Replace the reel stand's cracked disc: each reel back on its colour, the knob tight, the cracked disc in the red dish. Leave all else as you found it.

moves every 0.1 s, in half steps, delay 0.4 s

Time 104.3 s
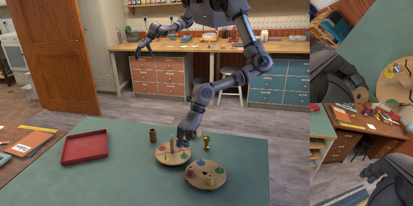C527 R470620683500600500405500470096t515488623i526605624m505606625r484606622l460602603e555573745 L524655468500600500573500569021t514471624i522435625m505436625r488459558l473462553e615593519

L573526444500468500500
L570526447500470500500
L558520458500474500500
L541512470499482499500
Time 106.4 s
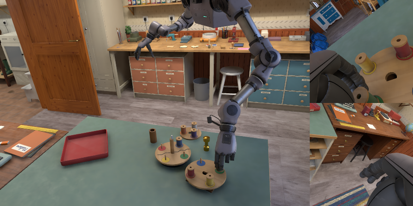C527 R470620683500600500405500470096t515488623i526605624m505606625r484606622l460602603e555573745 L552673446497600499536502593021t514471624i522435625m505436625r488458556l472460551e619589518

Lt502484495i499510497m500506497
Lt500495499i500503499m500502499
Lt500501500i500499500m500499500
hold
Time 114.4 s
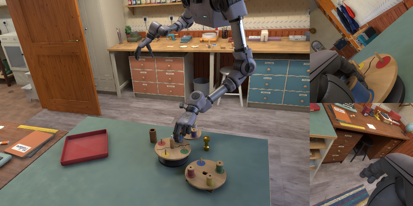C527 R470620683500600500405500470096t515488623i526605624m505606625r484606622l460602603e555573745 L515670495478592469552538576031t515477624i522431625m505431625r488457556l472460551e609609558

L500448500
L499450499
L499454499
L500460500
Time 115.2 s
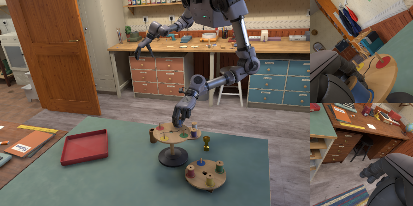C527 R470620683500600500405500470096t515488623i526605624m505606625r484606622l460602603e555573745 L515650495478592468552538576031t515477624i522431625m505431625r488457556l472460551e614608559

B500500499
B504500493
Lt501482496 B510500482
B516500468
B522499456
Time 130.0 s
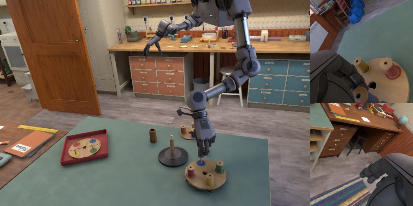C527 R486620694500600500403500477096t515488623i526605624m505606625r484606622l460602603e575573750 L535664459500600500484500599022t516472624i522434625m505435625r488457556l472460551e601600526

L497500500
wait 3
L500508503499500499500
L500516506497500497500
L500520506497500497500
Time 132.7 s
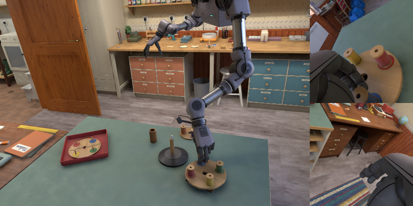C527 R486620694500600500403500477096t515488623i526605624m505606625r484606622l460602603e575573750 L535674460502600498484502599028t515475624i522431625m505432625r488457556l472460551e596603531

Ll500501504
L500502500496500499500r500501503l500501504
L499506501490500499500
L500512506482502499500r500500501
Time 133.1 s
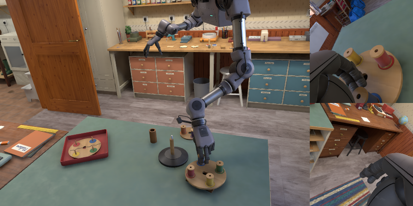C527 R486620694500600500403500477096t515488623i526605624m505606625r484606622l460602603e575573750 L535674460502600498484502599046t515483624i523423625m505423625r489459563l473461556e596603531

L500516508473504497500
L500520508469504496500
L498520509467504497500
L498516509472504498500
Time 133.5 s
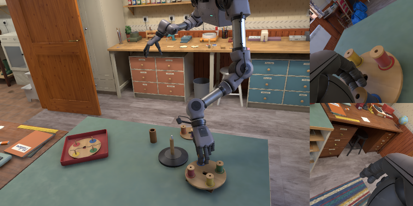C527 R486620694500600500403500477096t515488623i526605624m505606625r484606622l460602603e575573750 L535675460502600493485508599047t515484624i523422625m505422625r489460565l473462559e595604532

L499512507477502498500
L500508503486502498500
hold
hold
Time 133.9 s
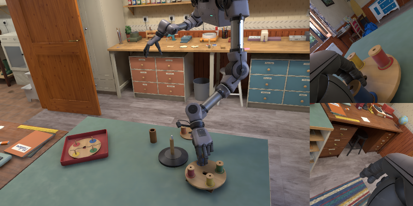C527 R486620694500600500403500477096t515488623i526605624m505606625r484606622l460602603e575573750 L535679461504595470488530594047t515484624i523422625m505422625r489460566l473462560e593607539

hold
hold
L499500501t500497500i500503500m500503500
Lt500493500i499506500m500506500
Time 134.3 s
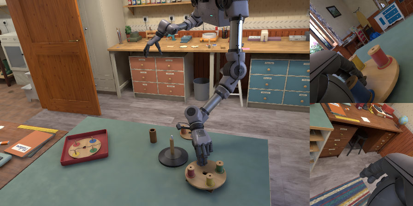C527 R486620694500600500403500477096t515488623i526605624m505606625r484606622l460602603e575573750 L535680462505592462490539592047t515484624i523422625m505422625r489460566l473462560e591607542

Lt500490500i499509500m500509500
Lt500489500i499511500m500511500
Lt500497500i499505500m500511500
Li500500499m500500499
Lt502489498i500502499m500501498r500500498l500500498
Lt502482495i500505498m500503497r500500497
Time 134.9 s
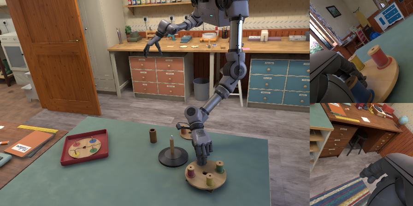C527 R486620694500600500403500477096t515488623i526605624m505606625r484606622l460602603e575573750 L535680462505592462490538592034t515478624i523429625m505429625r489460566l473462560e591607542

Lt502482495i499508498m500507497r500500497l500500497
Lt502482495i499511498m500509497r500500497
Lt501483496r500500497l500500498
Lr500500497l500500498
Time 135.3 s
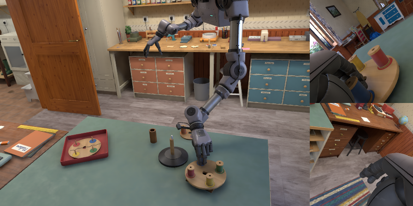C527 R486620694500600500403500477096t515488623i526605624m505606625r484606622l460602603e575573750 L535680462505592462489538592034t515478624i523429625m505430625r489460566l473462559e591607542

Lr500500497l500500498
Lt502482496i499509498r500499497l500500498
Lr500499497l500499498
L500498500l500499498
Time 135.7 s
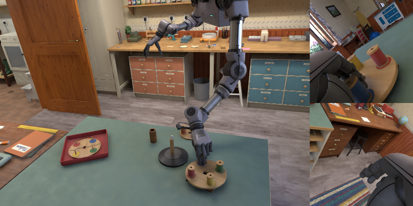C527 R486620694500600500403500477096t515488623i526605624m505606625r484606622l460602603e575573750 L535680462505592462490538592031t515476624i523430625m505430625r489460561l473462556e591607542

L500484500r500499498l500499498
L500466500r500499499l500499498
L499446501r500499499
L497430503r500499499l500499499
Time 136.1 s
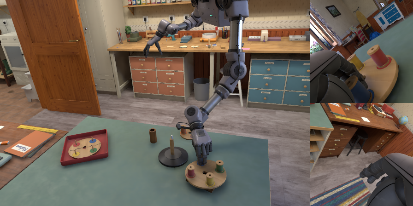C527 R486620694500600500403500477096t515488623i526605624m505606625r484606622l460602603e575573750 L535680462505592462489538592031t514476624i523430625m505430625r488459557l473462553e591607542

L495418509
L489412515t503482495
L487426523500506500500
L486448525500514500500
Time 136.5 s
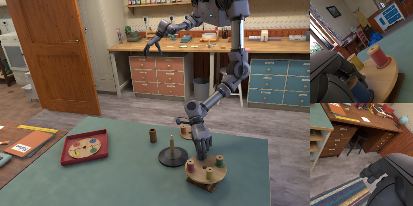C527 R486620694500600500403500477096t515488623i526605624m505606625r484606622l460602603e575573750 L534669463505593462489538592031t514476624i523430625m505430625r488458556l472460551e597607541

L484462529497522500500
L482468535497530500500
L476478544500534500500
L472488548500536500500t501482496
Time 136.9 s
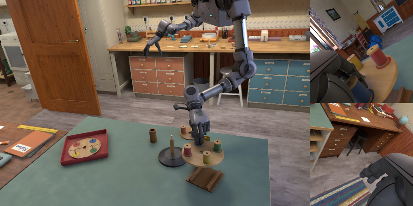C527 R486620694500600500403500477096t515488623i526605624m505606625r484606622l460602603e575573750 L532655466503593463493538592031t515476624i523430625m505431625r488457555l472460551e602607540

L470496554500536500500
L470502557500536500500
L470504554501536501500t502482495
L470504554501536501500
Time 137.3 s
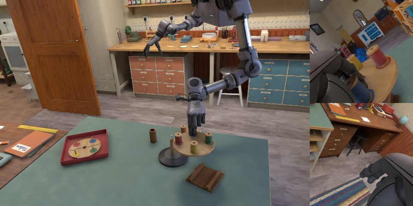C527 R486620694500600500403500477096t515488623i526605624m505606625r484606622l460602603e575573750 L527649475495592462514538591031t515476624i523430625m505431625r488457555l472460551e610606542

L472502548499532501500
L478504539499526501500
L483502528501518501500
L488500519501512501500
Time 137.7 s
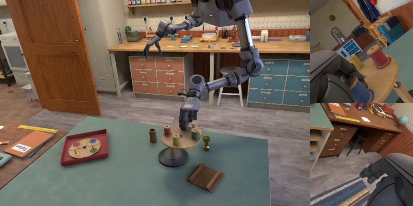C527 R486620694500600500403500477096t515488623i526605624m505606625r484606622l460602603e575573750 L519649488484593466541537583031t515476624i523430625m505431625r488457555l472460551e615607550

Lm500508498
hold
hold
hold
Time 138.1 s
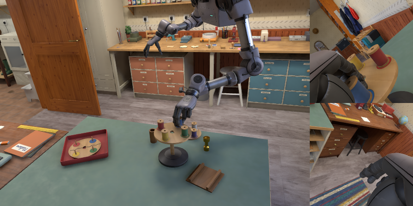C527 R486620694500600500403500477096t515488623i526605624m505606625r484606622l460602603e575573750 L515650495479593469552537577031t515476624i523430625m505431625r488457555l472460551e616608553

Lm500508497
hold
L500500500
L500504503496502502500
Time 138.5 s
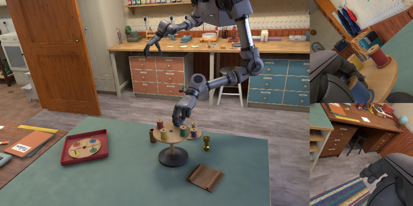C527 R486620694500600500403500477096t515488623i526605624m505606625r484606622l460602603e575573750 L515650496479593469553537576031t515476624i523430625m505431625r488457555l472460551e616608553

L500506503493500502500
L503510503490500505500
L500512503489500506500
L503516503487500505500
L502518504487500505500
L502522504
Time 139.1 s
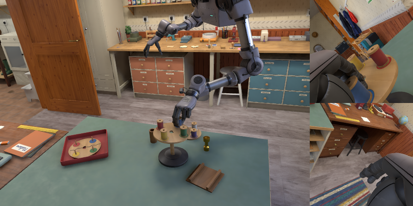C527 R486620694500600500403500477096t515488623i526605624m505606625r484606622l460602603e575573750 L515651496477591465553542574031t515476624i523430625m505431625r488457555l472460551e617608555

L501524501497500503500
L499524499
L499520499
L500512500
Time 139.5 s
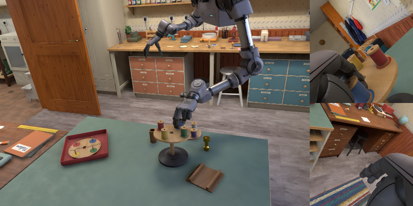C527 R486620694500600500403500477096t515488623i526605624m505606625r484606622l460602603e575573750 L516655496475587459552548571031t515476624i523430625m505431625r488457555l472460551e617608556

L500506500
L498502496
L495500493
L495500493
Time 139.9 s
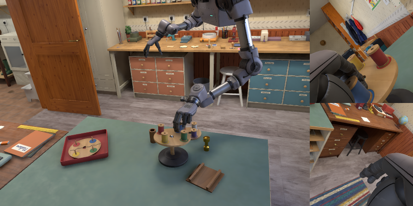C527 R486620694500600500403500477096t515488623i526605624m505606625r484606622l460602603e575573750 L515660496474587458551549570031t515476624i523430625m505431625r488457555l472460551e616608556

L497498494501500499500
L497494494504500496500
L497492494507500495500
L497490497510500495500m500507498
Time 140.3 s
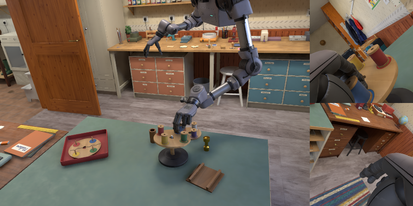C527 R486620694500600500403500477096t515488623i526605624m505606625r484606622l460602603e575573750 L515660496474587458551549570031t515477624i523430625m505431625r488457555l472460551e615608555

L498490496511500494500
L497492497511498494500t502481495
L499492499508500494500
L500496500504500496500
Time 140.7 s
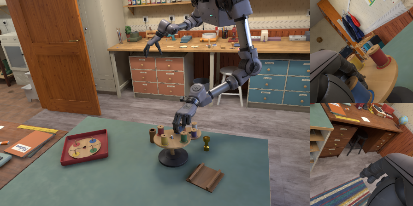C527 R486620694500600500403500477096t515488623i526605624m505606625r484606622l460602603e575573750 L515659495477590463553543573031t515477624i522431625m505431625r488457555l472460551e614609555

L500498500501500499500
hold
hold
hold
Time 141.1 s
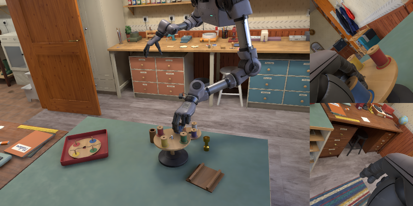C527 R486620694500600500403500477096t515488623i526605624m505606625r484606622l460602603e575573750 L515658495481593469554536576031t515477624i522431625m505431625r488457555l472460551e613609554

L500500500
L501506501
L501514501
L501524501
L500532500
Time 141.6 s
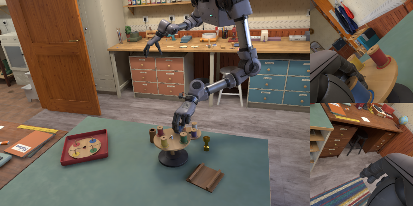C527 R486620694500600500403500477096t515488623i526605624m505606625r484606622l460602603e575573750 L515658495481593470554536576031t515477624i522431625m505431625r488457555l472460551e613609554

L500538500
L500540500
L500542500
L500542500
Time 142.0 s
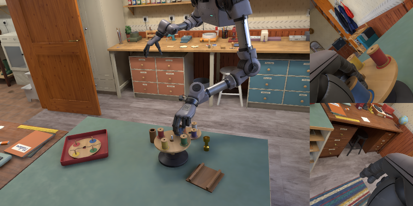C527 R486620694500600500403500477096t515488623i526605624m505606625r484606622l460602603e575573750 L515663495481593470555536576031t515477624i522431625m505431625r488457555l472460551e613609555

L499538499m500508497
L500532500
L500522500
L500514500
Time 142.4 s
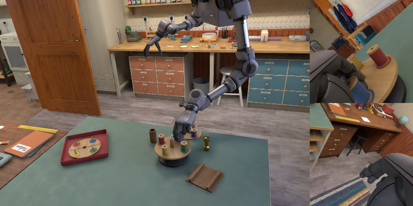C527 R486620694500600500403500477096t515488623i526605624m505606625r484606622l460602603e575573750 L515672495481593470554536576031t515477624i522431625m505431625r488457555l472460551e610609555

L500506500
L501502499
hold
L500500500
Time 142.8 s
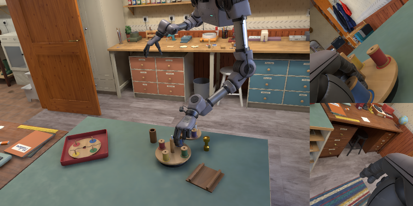C527 R486620694500600500403500477096t515488623i526605624m505606625r484606622l460602603e575573750 L515679495481593470554536576031t515477624i522431625m505431625r488457555l472460551e607610554

hold
hold
hold
Lt501486497i500506499m500506498
Lt500495499i500502499m500502499
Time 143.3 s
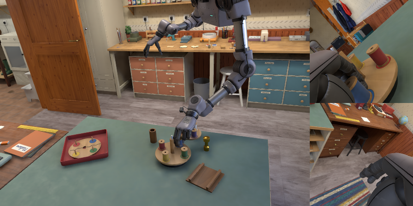C527 R486620694500600500403500477096t515488623i526605624m505606625r484606622l460602603e575573750 L515679495481593470554536576031t515477624i522431625m505431625r488457555l472460551e607610554

Lt500501500i500499500m500499500
hold
Lt500501500
Lt500501500i500499500m500499500
Lt500503500i500497500m500497500
Lt500504500i500495500m500495500
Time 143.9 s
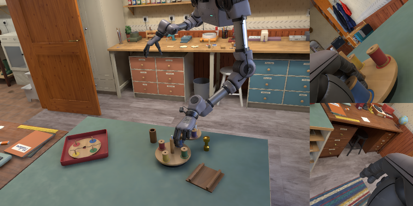C527 R486620694500600500403500477096t515488623i526605624m505606625r484606622l460602603e575573750 L515679495481593470554536576033t515478624i523429625m505430625r488457555l472460551e607610554

Li500497500r500500501
Lt500501500r500502505l500501504
L500496500r500503506
L500476500r500503507l500501504
L500452500r500501506l500501504
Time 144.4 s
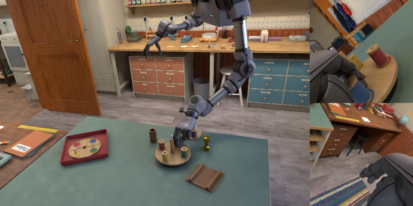C527 R486620694500600500403500477096t515488623i526605624m505606625r484606622l460602603e575573750 L515679495481593469554536576041t515482624i523425625m505426625r488457555l472460551e607610554

L496430502l500501504
L489420506i500499500l500501504
L464444521508508494500r500500501
L438474535516514488500
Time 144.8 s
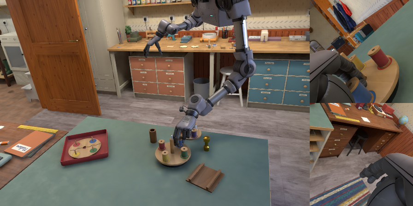C527 R486620694500600500403500477096t515488623i526605624m505606625r484606622l460602603e575573750 L515677495481593469554536576043t515482624i523425625m505424625r489460561l473461555e608610554

L416490548520518483500
L409500552522520482500
L408502554522522482500
L410502551520522481500
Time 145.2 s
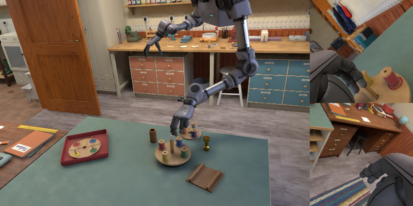C527 R486620694500600500403500477096t515488623i526605624m505606625r484606622l460602603e575573750 L510662499483595475558531575043t515482624i523424625m505424625r489460565l473462560e606611558

L426502543515518484500
L448502531511512488500
L478502515
hold
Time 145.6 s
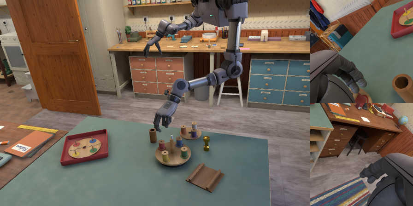C527 R486620694500600500403500477096t515488623i526605624m505606625r484606622l460602603e575573750 L490662511493599492572510568043t515482624i523424625m505424625r489460566l473462560e584611562

hold
hold
hold
hold
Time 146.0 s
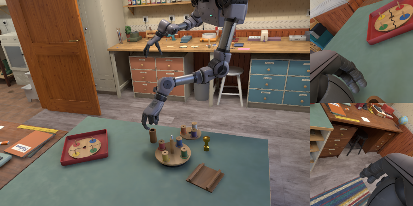C527 R486620694500600500403500477096t515488623i526605624m505606625r484606622l460602603e575573750 L481662517500600499577500563043t515482624i523424625m505424625r489460566l473462560e575610563

L500514497t500502500i500498500m500498500
L500528497
L501536499503500500500
L500536500
L500532500
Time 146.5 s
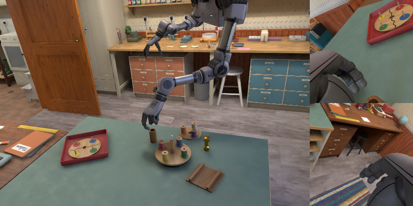C527 R486620694500600500403500477096t515488623i526605624m505606625r484606622l460602603e575573750 L481663516500600499577501563043t515482624i523424625m505424625r489460566l473462560e575610563

L500524500
L501512501
hold
hold
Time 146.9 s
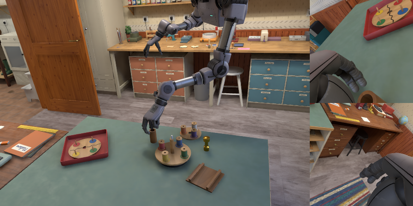C527 R486620694500600500403500477096t515488623i526605624m505606625r484606622l460602603e575573750 L481669516500600501577500563046t515484624i523422625m505422625r489460566l473462560e574609562

hold
Lt500496500i500503500m500504500
Lt500493500i499507500m500507500
Lt500490500i499510500m500510500
